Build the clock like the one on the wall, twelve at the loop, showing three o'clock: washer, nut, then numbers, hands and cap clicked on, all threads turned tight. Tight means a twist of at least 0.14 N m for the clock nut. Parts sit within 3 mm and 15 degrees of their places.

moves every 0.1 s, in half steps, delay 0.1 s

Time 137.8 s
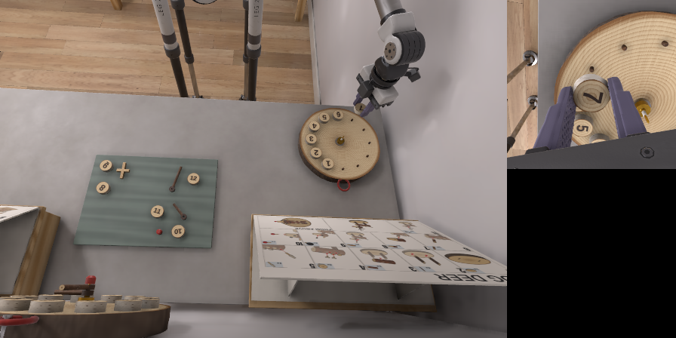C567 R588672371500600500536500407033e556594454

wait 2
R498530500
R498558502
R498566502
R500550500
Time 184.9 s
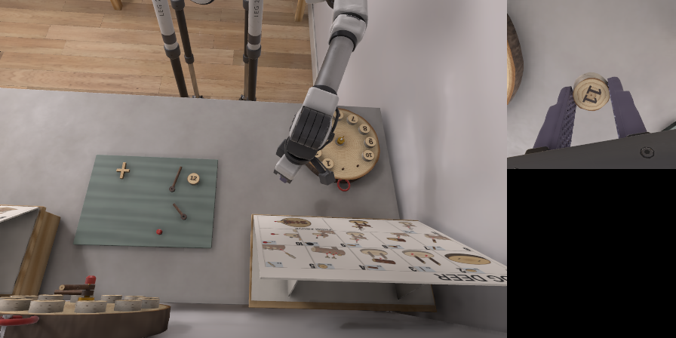C567 R537670319500600500454500411033e557599408

R634500535500416500500
R634500535502416500500
R634500533502418500500
R631502531502418498500
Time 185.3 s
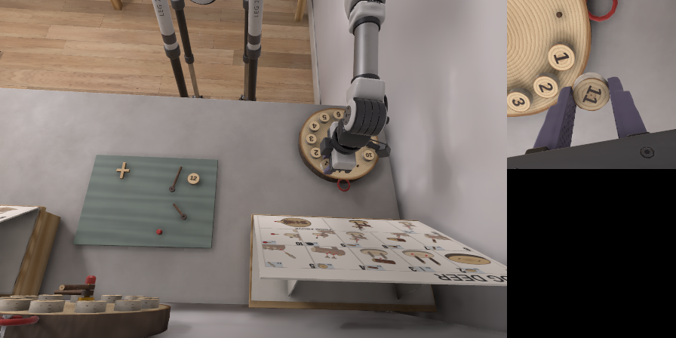C567 R564670326499600500510500401033e558599416

R611504528500426498500
R583504522500440498500
R549506513500464498500
R526506505
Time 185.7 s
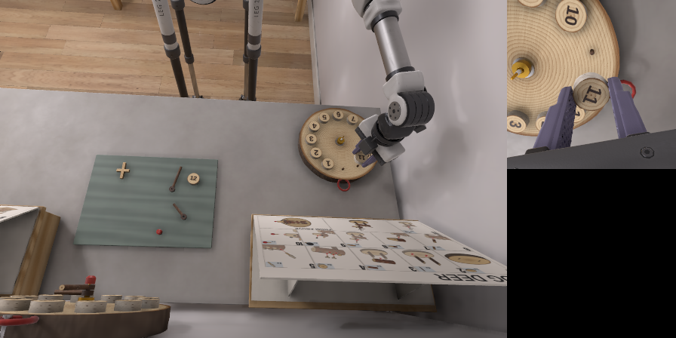C567 R584671331500600500555500416033e559600417

R510506501
hold
hold
hold
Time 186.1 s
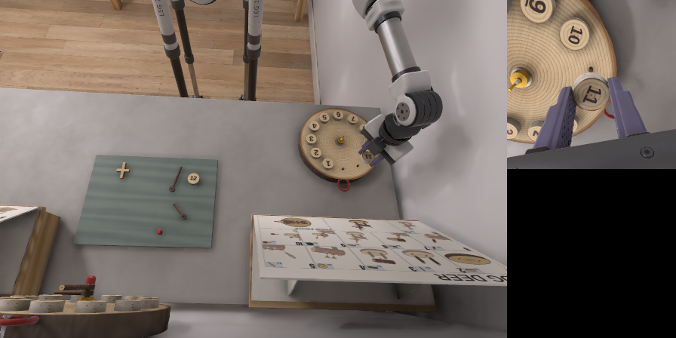C567 R587672331500600500557500418033e559600417

hold
R498530500
R498558500
R498566500
R500548500
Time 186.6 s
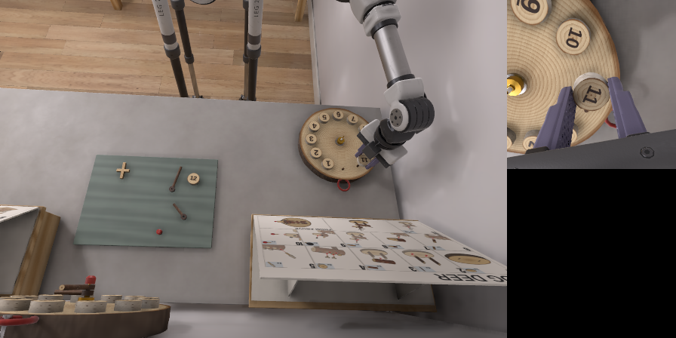C567 R586681331500600500557500418033e559604416

R500532500
R498522500
R500510500
hold
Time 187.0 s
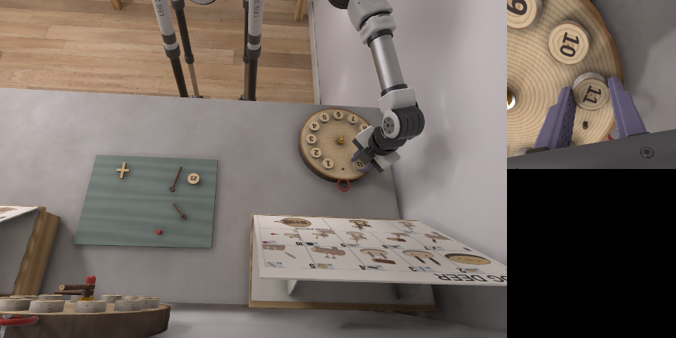C567 R586685331500600500557500418033e560607416

hold
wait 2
R500514500e502516502
R500526500
R500526500
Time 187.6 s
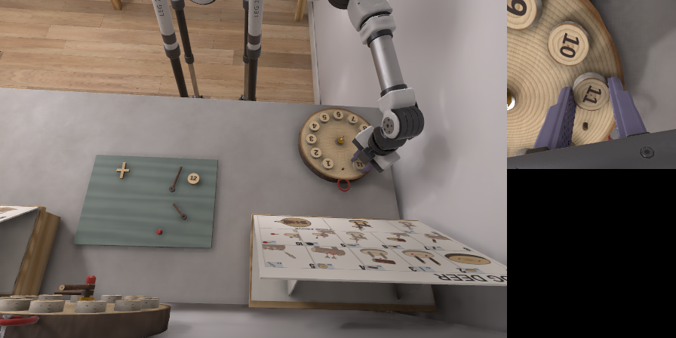C567 R586686331500600500557500418033e560609416

R500524500
hold
hold
hold
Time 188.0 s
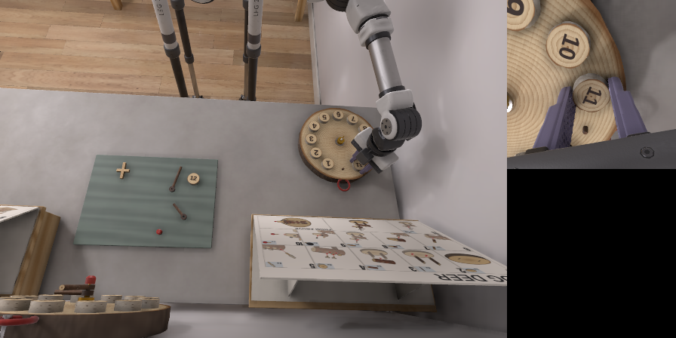C567 R586687331500600500557500418033e560609416

R500510500
R500500500
R500498500
hold
hold
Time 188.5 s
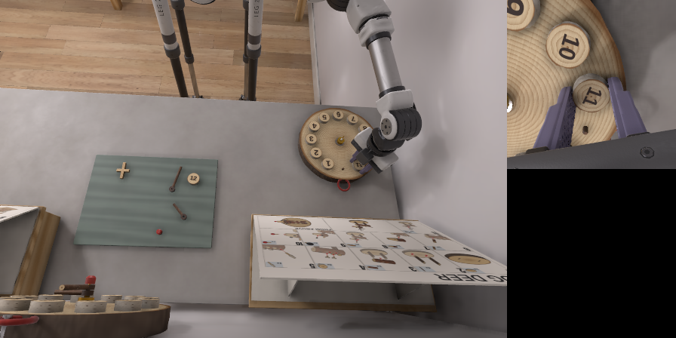C567 R586687331500600500557500418033e560609417

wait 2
R500496500500500500510
R500496500500500500508
hold
R500498500
hold
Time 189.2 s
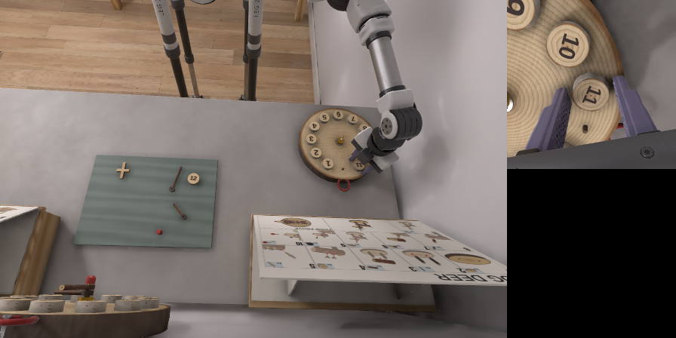C567 R586686331501600500557500418043e560608417

hold
hold
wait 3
R500486500
R498468500500502500500
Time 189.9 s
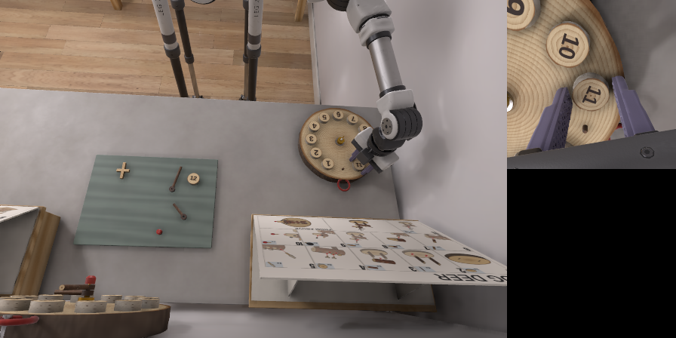C567 R586686331500600500557500418041e560608417

R480442499500510500500
R456432496500520502500
R416442492500526500500
R384466488500528500500
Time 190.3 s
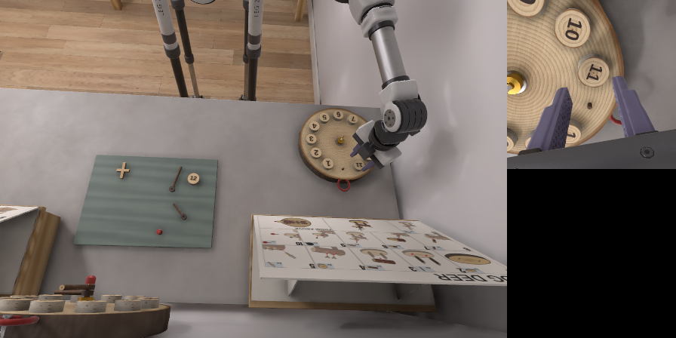C567 R581675331500600500549500413041e559601419

R363488487500528500500
R361496487502528502500
R359500487502528502500
R361500487500528500500
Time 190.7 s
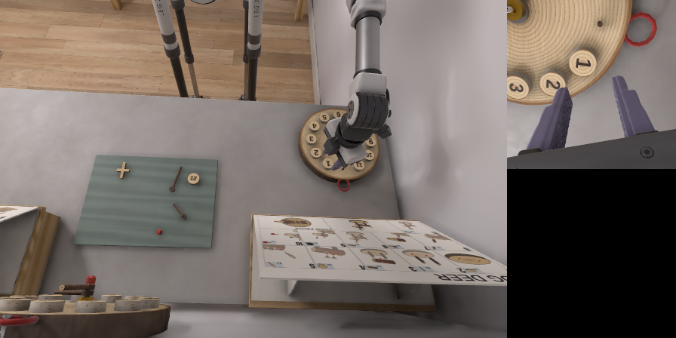C567 R554672328500600500532500405041e558596417

R359500487500528500500
R361500487500528502500e489498451
R361500485500528502500e485500443
R363502487500528500500e481500437
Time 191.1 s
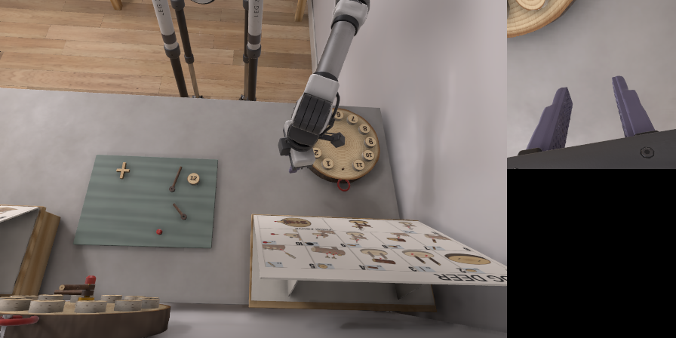C567 R526672325500600500513500401041e556595408

R361500487500528500500
R361500487500528500500
R361502485500528502500
R363506485500528502500
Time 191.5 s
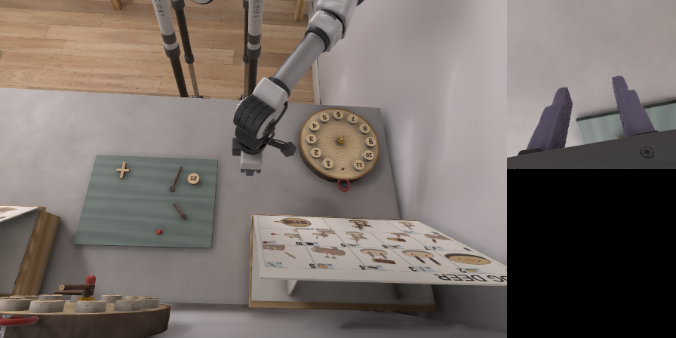C567 R498672323501600500493500400041e549594392

R363514485500528502500
R370526487500528500500
R396542489500526500500
R430554492500522500500
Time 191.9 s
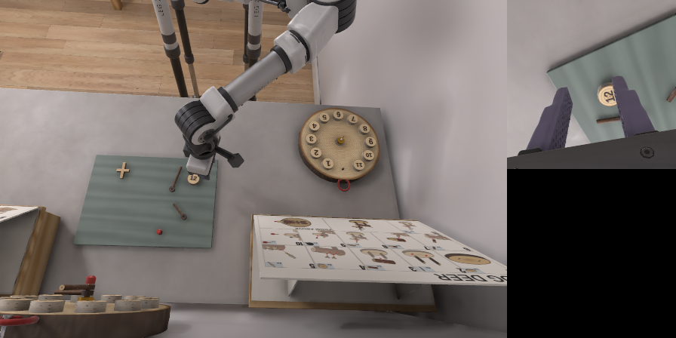C567 R471676320500600500474500403041e538597374

R466546496500514502500e483536471
R488530499
hold
R500504500500500500500
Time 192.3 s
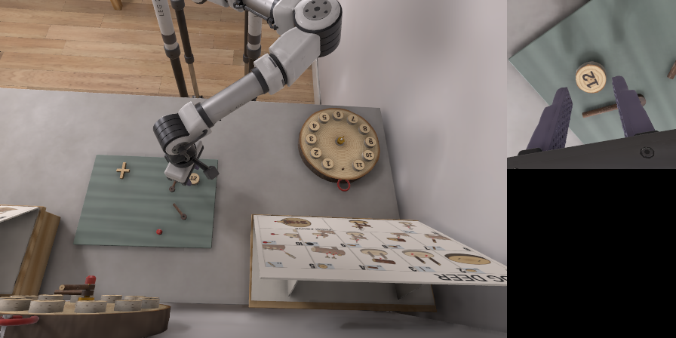C567 R464684319500600500466500406041e536602370

hold
hold
hold
R502514500
R502528500
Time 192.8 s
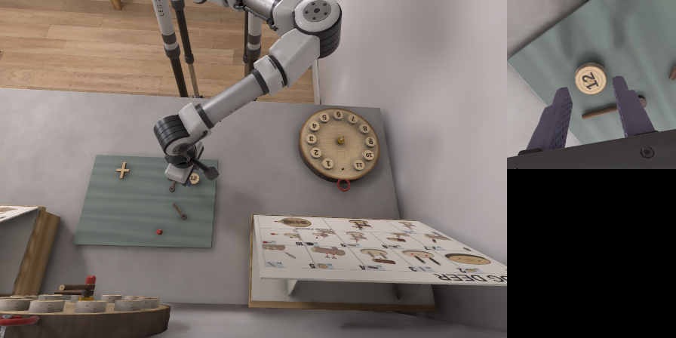C567 R464684319500600500466500406041e536602370

R502538500
R500534500
R500522500
hold
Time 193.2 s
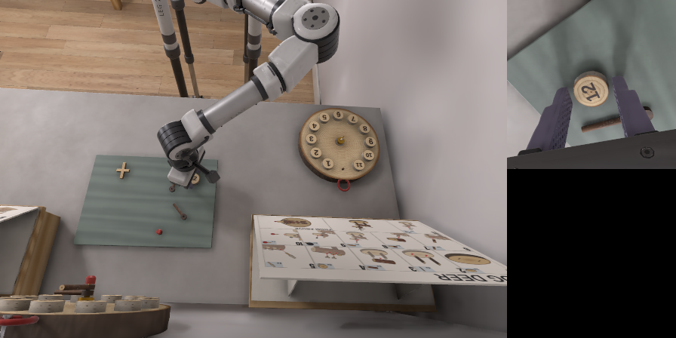C567 R464691319500600500466500406041e536605369

hold
R500500500500500500481
hold
hold
hold
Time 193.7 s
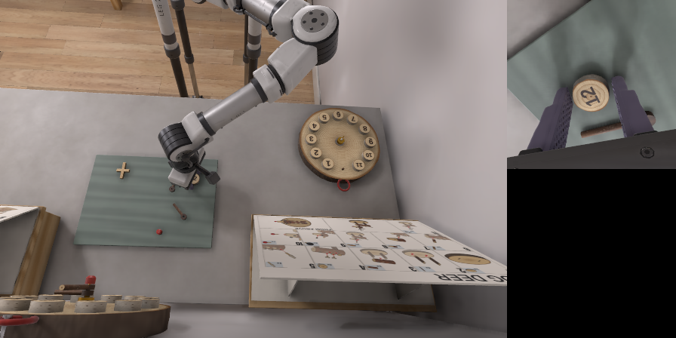C567 R464692319500600500466500406033e536605369

hold
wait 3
R500484500
R502466500500506500500
R512436501500538500500
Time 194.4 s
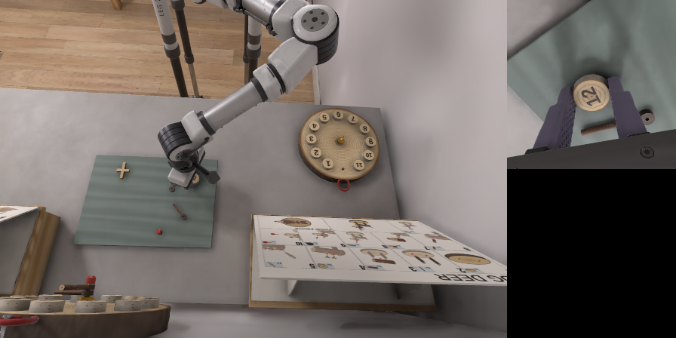C567 R464689319500600500465500406033e536604370

R530418504500572500500
R566414505500594502500
R602430509500600502500
R628456511500602502500
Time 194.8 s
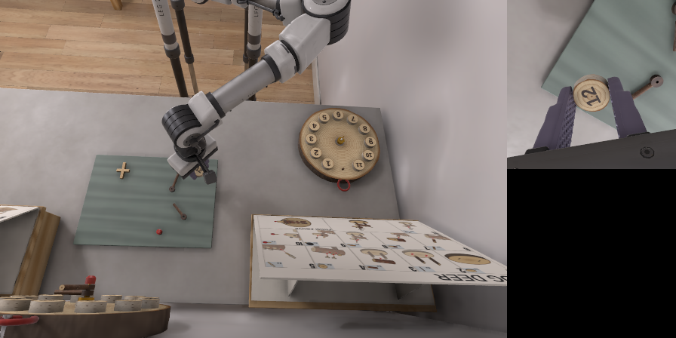C567 R476673320500600500420500440033e543597380

R637480513500602500500
R642494511500602500500
R642500511500602500500
R644500512500602500500
